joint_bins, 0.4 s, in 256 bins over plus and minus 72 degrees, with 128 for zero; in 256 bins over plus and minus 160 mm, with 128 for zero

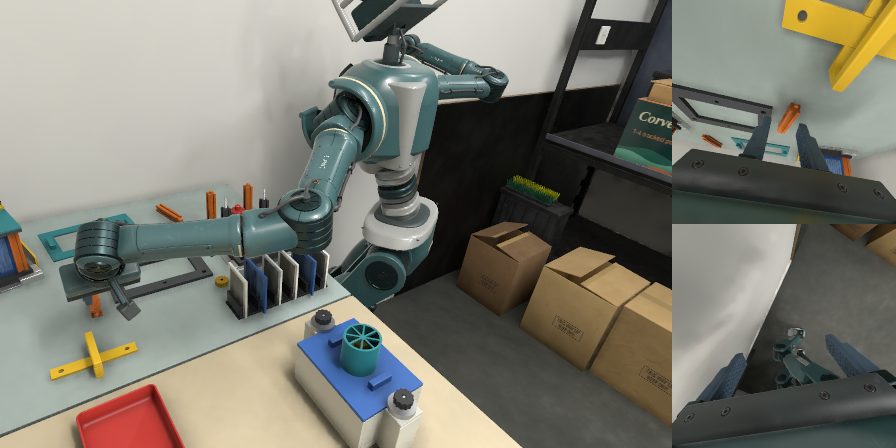R joints 88 143 -68 137 -73 103 -104, 101 -469 217, 0 0 -100, -98 -18 0, 110. L joints 128 111 -129 74 -69 72 -71, 320 636 59, 47 -31 -83, 53 85 -1, 36. Torso joints 381. Base. Camera -268 1084 613, 29 -82 -49, -92 -39 11

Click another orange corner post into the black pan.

128 128 128 128 128 128 128 255 138 123 114 110 143 133 105 83 128 128 128 128
